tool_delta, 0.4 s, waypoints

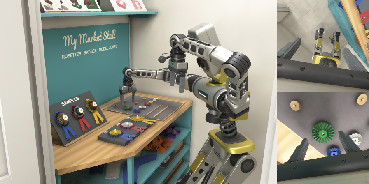R -72 610 1890, -1 100 0, 85 0 53, 78. L 177 342 1289, 0 100 0, -24 0 97, 110. Base. Camera 1533, 0 27 96, 100 0 0

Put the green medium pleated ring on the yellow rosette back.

R500500530 L500500500 B500500500
